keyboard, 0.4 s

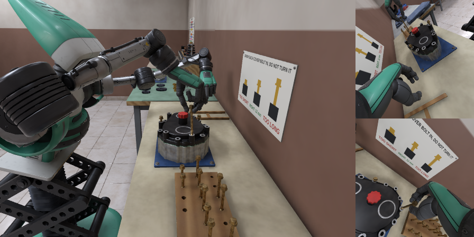R 42 225 635, 5 100 0, 100 -5 3, 7, tips 15 36 124, 23 57 125, 6 58 125, -10 40 66, -21 39 60. L 124 311 993, -1 100 2, -3 -2 100, 30, tips 15 -24 124, 24 -69 125, 6 -69 125, -10 -40 66, -21 -39 60. Base. Camera 429, 0 38 92, 100 -1 0

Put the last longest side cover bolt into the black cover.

R> f40 s1 x1
